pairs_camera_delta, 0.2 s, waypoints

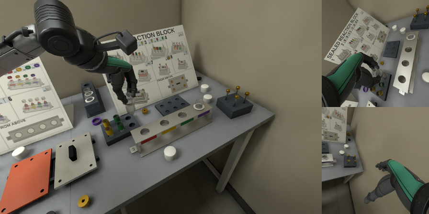R 333 -108 214, 9 76 64, 32 -63 71, 96, tips 15 -12 123, 21 106 124, 4 106 125, -13 107 122, -28 104 102. L -96 -31 402, 8 77 63, -27 62 -73, 20, tips 14 -29 124, 24 -63 125, 7 -65 125, -11 -43 56, -22 -42 51. Base. Head 24 27. Camera 391, -9 -77 -64

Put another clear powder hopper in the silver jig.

R: position x=+0 y=+0 z=+0 rotation rx=+0.0 ry=+0.0 rz=+0.0 | L: position x=+56 y=+0 z=+1 rotation rx=+0.4 ry=+2.5 rz=+1.8 grip=-15 thumb thumb_x=+2 thumb_y=-18 thumb_z=-6 index index_x=-1 index_y=+8 index_z=-2 middle middle_x=-1 middle_y=+12 middle_z=-4 ring ring_x=+0 ring_y=+0 ring_z=+0 little little_x=+0 little_y=+0 little_z=+0 | base forward=+0 left=+0 turn_left=+0.0
